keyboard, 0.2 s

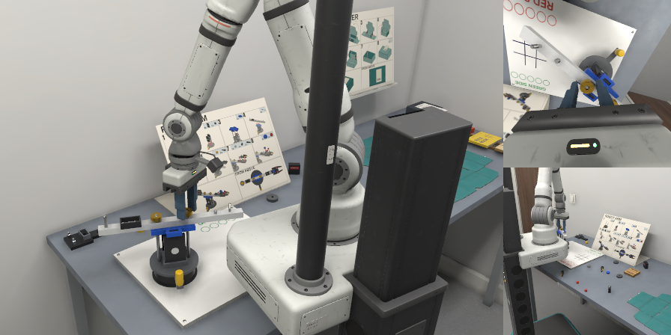R -138 635 1022, 0 100 0, -47 0 -88, 34. Base. Camera 827, 1 45 89, 100 -2 0

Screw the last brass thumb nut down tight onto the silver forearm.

> x32
